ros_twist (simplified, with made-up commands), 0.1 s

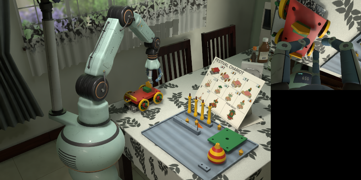R 501 -6 170, -1 1 -100, -28 -96 0, 32, tips 0 -24 146, 21 12 146, -21 12 146. Base. Camera -853 -871 961, 71 53 -47, 57 -82 -6

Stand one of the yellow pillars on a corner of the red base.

twist: {linear: {x: -0.018, y: -0.191, z: 0.028}, angular: {x: 0.00, y: 0.00, z: 0.00}}
gripper: {position: 0.026}
thumb: {thumb_x: 0.000, thumb_y: 0.018, thumb_z: -0.007}
index: {index_x: -0.026, index_y: -0.011, index_z: -0.015}
middle: {middle_x: 0.030, middle_y: -0.016, middle_z: -0.015}
cmd_vel: {linear: {x: 0.000, y: 0.000}, angular: {z: 0.00}}
